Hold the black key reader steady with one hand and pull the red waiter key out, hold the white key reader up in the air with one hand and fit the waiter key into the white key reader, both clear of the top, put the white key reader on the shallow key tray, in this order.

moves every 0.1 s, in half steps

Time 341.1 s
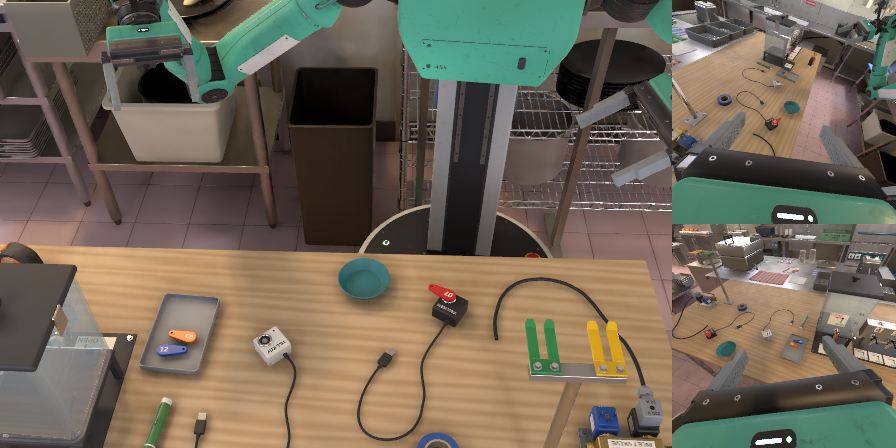C547 R422674478524545414407486466110e422727573 L583674442411544487482495598110e704693489

R501498502500500500460 L501498502500500500460
R512506498500498500460 L496504501499502498460
R528516489503494500460 L489516499499506496460
R548532480507490502481 L480528498499510496460
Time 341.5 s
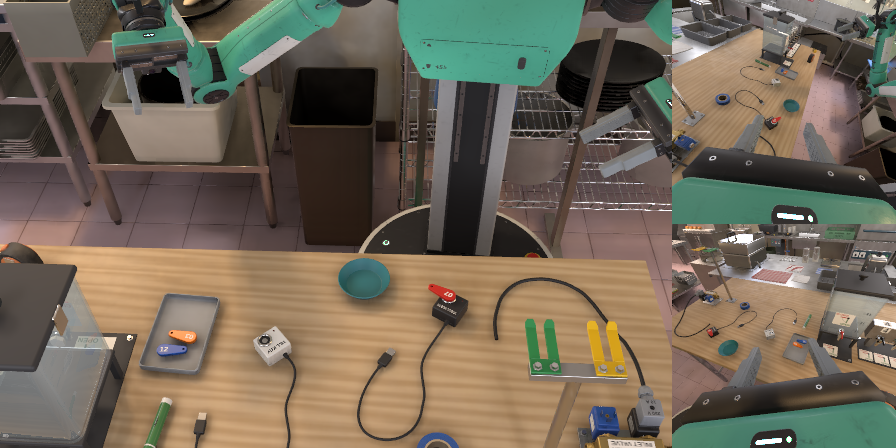C547 R426676476527547416408486463066e422727573 L581677442412546489485495599050e703694487

R565542471507488502500 L472536495498514494472
R577550466507486502500 L466542494497516490500
R582554464510484502500 L464544494497518490500
R584554466510482502500 L463548497497518490500
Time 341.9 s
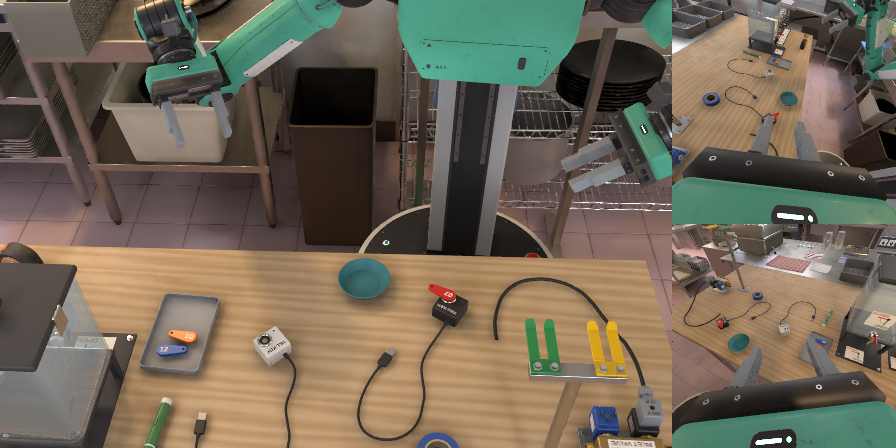C547 R443688468535553422413488453066e423728572 L573686441414551499498498600032e695700480

R584554466510482502500e502504477 L465548496497518490500
R585554464510484502500e504506471 L465546496497518490500
R585556464510484502500e504506468 L464546494497518490500
R585554467507484502500e506508464 L464548494497518490500
